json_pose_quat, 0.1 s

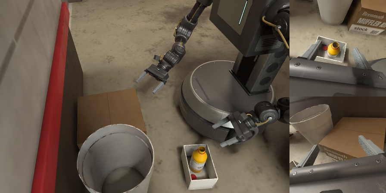R 515 7 357, 79 53 -31, 56 -83 0, 110. L 259 347 313, 76 -8 -64, -10 -99 0, 86. Camera 675 772 1093, -13 -68 -72, -98 21 -2
{"right": {"position": [0.515, 0.007, 0.357], "rotation": [0.171, -0.775, -0.236, -0.561], "gripper": 0.110}, "left": {"position": [0.259, 0.347, 0.313], "rotation": [0.023, 0.905, -0.045, 0.422], "gripper": 0.086}}

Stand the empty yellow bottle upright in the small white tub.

{"done": true}
